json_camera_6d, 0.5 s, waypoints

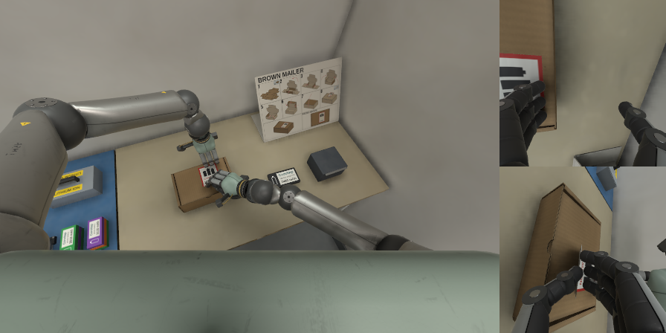R -134 63 763, -75 -6 66, -36 -80 -48, 0, tips 0 -9 144, 23 6 146, 0 9 147, -23 6 146. L -178 -66 852, -7 27 96, -36 -90 23, 99, tips 0 59 145, 23 -58 146, 0 -58 146, -23 -58 146. Base. Head 0 60. Camera 813, 0 -50 -87
{"right": {"position": [-0.134, 0.063, 0.763], "rotation": [-0.557, 0.598, -0.577, -0.358, -0.799, -0.483], "gripper": 0.000, "thumb": [0.000, -0.009, 0.144], "index": [0.023, 0.006, 0.146], "middle": [0.000, 0.009, 0.147], "ring": [-0.023, 0.006, 0.146]}, "left": {"position": [-0.178, -0.066, 0.852], "rotation": [-0.930, 0.329, -0.163, -0.360, -0.904, 0.231], "gripper": 0.099, "thumb": [0.000, 0.059, 0.145], "index": [0.023, -0.058, 0.146], "middle": [0.000, -0.058, 0.146], "ring": [-0.023, -0.058, 0.146]}, "base": [0.000, 0.000, 0.000], "head": [0.001, 1.046]}

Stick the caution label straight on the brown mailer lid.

{"right": {"position": [-0.134, 0.062, 0.763], "rotation": [-0.557, 0.598, -0.577, -0.358, -0.799, -0.482], "gripper": 0.020, "thumb": [0.000, -0.020, 0.145], "index": [0.023, 0.018, 0.147], "middle": [0.000, 0.018, 0.147], "ring": [-0.023, 0.019, 0.146]}, "left": {"position": [-0.179, -0.063, 0.856], "rotation": [-0.930, 0.332, -0.156, -0.360, -0.909, 0.212], "gripper": 0.099, "thumb": [0.000, 0.059, 0.145], "index": [0.023, -0.060, 0.147], "middle": [0.000, -0.058, 0.146], "ring": [-0.023, -0.058, 0.147]}, "base": [0.000, 0.000, 0.000], "head": [0.000, 1.046]}
